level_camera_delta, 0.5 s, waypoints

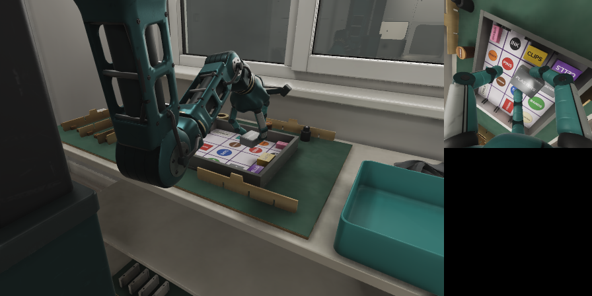R 95 292 725, 22 92 31, -59 38 -71, 53, tips 0 -39 152, 28 16 153, -28 16 154. Base. Camera 407, 0 43 90, 100 -1 0

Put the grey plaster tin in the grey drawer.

R449516459498487497484t500499501i494497499m507496498 B500500500
